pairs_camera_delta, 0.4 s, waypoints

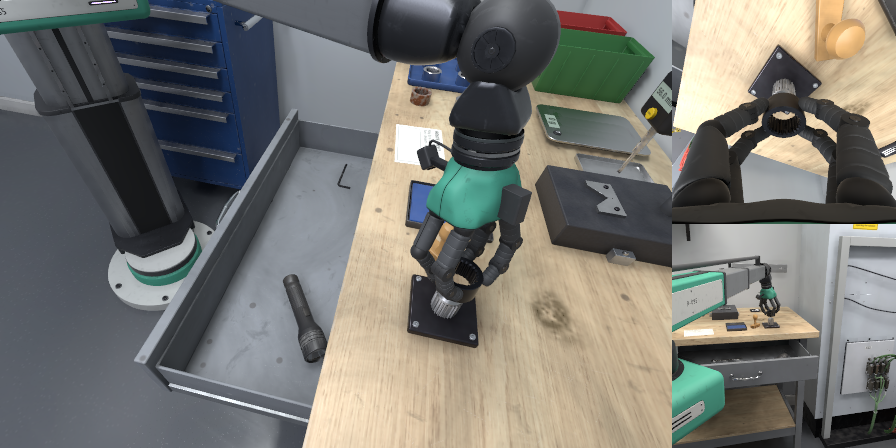R 149 60 409, 6 83 56, 89 -30 35, 31, tips 19 -23 146, 18 24 146, -18 24 145, -18 -24 145. Camera 571, 6 -68 -73

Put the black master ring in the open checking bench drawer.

position x=-117 y=-61 z=+48 rotation rx=+0.5 ry=-7.5 rz=-8.3 grip=-15 thumb thumb_x=-1 thumb_y=+21 thumb_z=-8 index index_x=+0 index_y=-31 index_z=-14 middle middle_x=+0 middle_y=-31 middle_z=-14 ring ring_x=+0 ring_y=+31 ring_z=-14
